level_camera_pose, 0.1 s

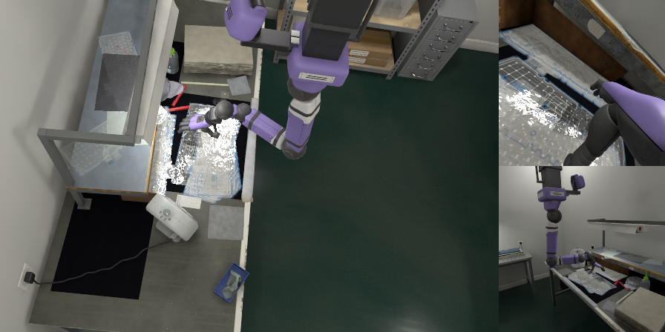R -11 1710 1012, 7 100 -1, -99 7 14, 93, tips 15 -37 106, 21 130 99, 4 128 106, -13 130 101, -31 120 82. Camera 1783, 11 88 45, 99 -13 0
R497927503507600499401507514093t500500500i500500500m500500500r500500500l500500500

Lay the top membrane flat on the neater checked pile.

R497929503t500504502i500495505m500497504r501496503l502498503
